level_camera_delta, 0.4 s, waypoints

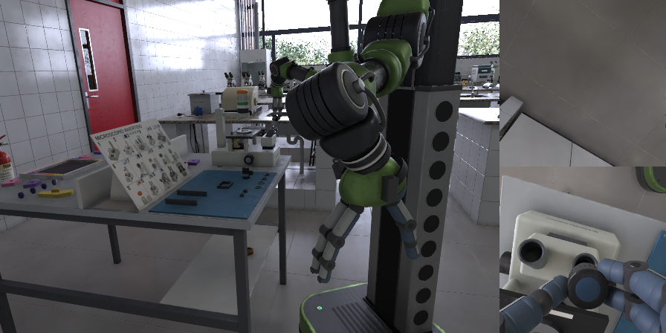R 116 205 1615, -5 100 3, 10 4 -99, 20, tips 0 -17 145, 12 20 146, -12 20 147. L 158 263 429, 0 100 0, 97 0 26, 126, tips 0 75 145, 12 -74 147, -12 -74 147. Base. Camera 438, -1 27 96, 100 4 0

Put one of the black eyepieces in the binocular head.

R529511554503523510485t500520491i500485494m500483494 L500500501 B500500500
